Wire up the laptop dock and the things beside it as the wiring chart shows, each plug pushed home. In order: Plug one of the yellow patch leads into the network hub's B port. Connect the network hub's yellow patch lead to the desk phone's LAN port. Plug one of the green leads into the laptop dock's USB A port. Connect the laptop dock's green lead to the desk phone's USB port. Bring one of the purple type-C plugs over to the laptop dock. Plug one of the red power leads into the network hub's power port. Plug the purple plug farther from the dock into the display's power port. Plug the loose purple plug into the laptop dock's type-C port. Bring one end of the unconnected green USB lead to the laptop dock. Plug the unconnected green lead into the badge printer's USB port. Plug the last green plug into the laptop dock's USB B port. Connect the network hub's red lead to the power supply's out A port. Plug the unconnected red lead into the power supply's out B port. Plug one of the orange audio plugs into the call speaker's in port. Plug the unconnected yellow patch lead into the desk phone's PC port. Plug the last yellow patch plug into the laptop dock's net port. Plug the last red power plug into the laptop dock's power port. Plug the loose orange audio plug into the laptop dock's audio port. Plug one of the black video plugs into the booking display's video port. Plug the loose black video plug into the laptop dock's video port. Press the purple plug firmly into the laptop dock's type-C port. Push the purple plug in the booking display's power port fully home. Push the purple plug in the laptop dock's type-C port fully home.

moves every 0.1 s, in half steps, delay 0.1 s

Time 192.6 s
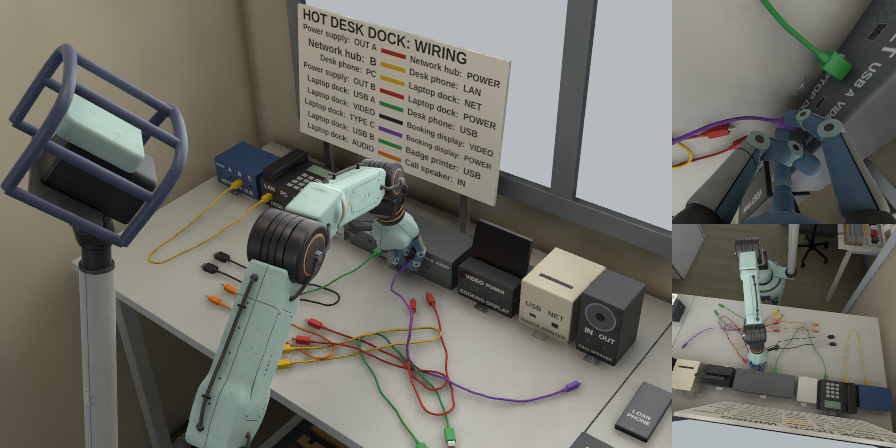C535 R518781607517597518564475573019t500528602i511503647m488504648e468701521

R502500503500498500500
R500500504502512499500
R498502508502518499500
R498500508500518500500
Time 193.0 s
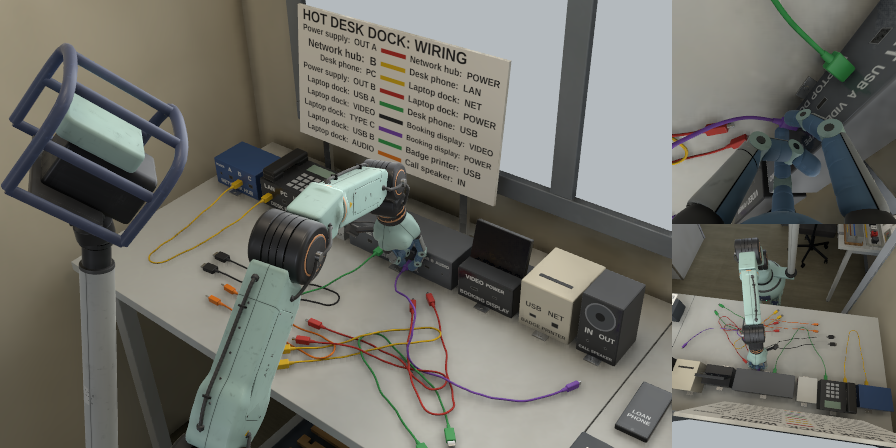C535 R518781606517597518562475574019t500528602i511503647m488504648e468701521

R500500507500514500500
R500502504500510500500
R502502503502502499500
R502502503502496499500
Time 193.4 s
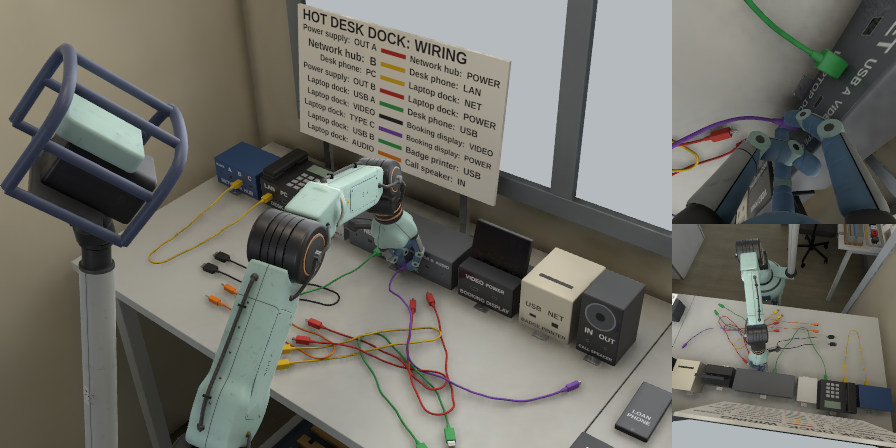C535 R517781607518597516570476567019t500529602i511503647m488504648e467701522

R504500502500494500500
R504500502500494500500
R504502502
R504502502500498500500
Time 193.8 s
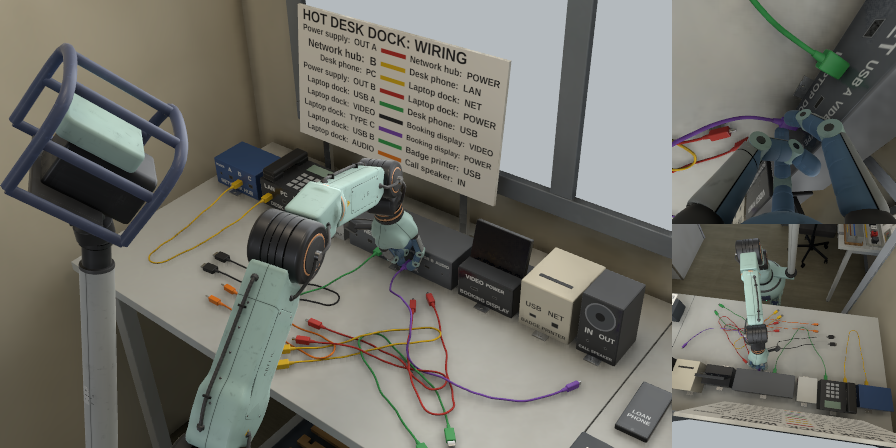C535 R517781607518597517567475570019t500528602i511503647m488504648e467701521

hold
hold
hold
R499500503
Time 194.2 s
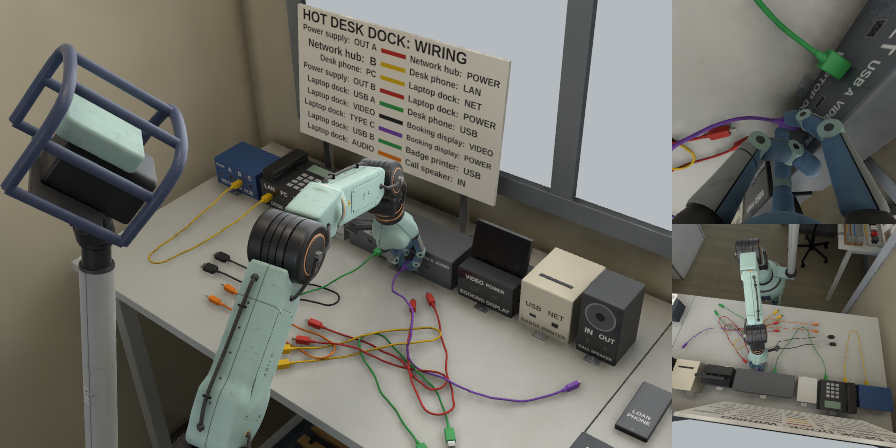C535 R518781607518597517567476570019t500529602i511502647m488504648e467701521

R497500499
R495502496
R494502494
R495500496502504499500
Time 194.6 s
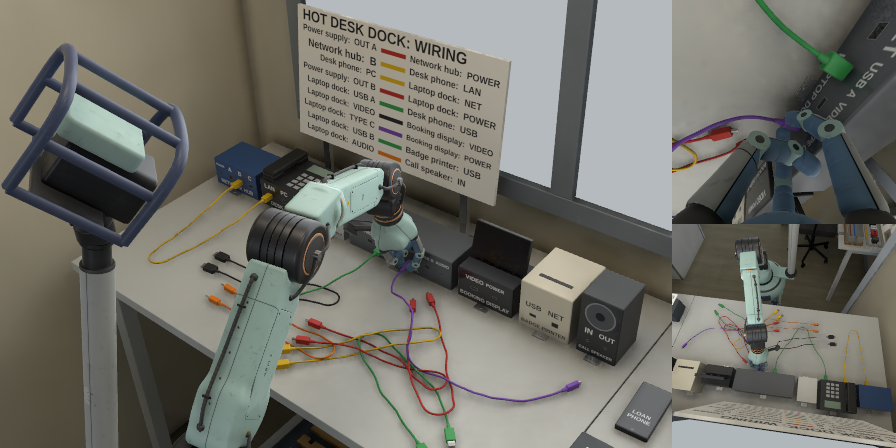C535 R517782606518597517567476570020t500528602i511504647m488506648e467700521

R496500498500506500500
R498502501500504500500
R502502503500502500500
R504500502
